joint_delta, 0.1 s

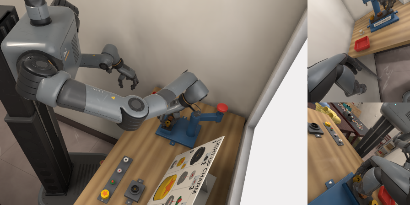R joints 68 23 -70 64 103 -102 -124, 520 -44 79, 0 1 -100, -100 5 0, 17, tips 17 30 123, 25 64 125, 6 62 124, -13 42 57. L joints -42 12 -20 141 -7 -67 15, 313 237 44, -10 -1 -99, -99 -5 10, 40, tips 17 -18 123, 26 -75 124, 6 -75 125, -13 -40 67. Torso joints 727. Base. Camera 386 -759 932, 6 70 -71, 100 -2 6

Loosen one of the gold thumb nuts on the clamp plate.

R500498500499498498500485t502523492i499488496m500488495r500499500 L500500501500501500500501t500500500i500500500r500500499 B500500500
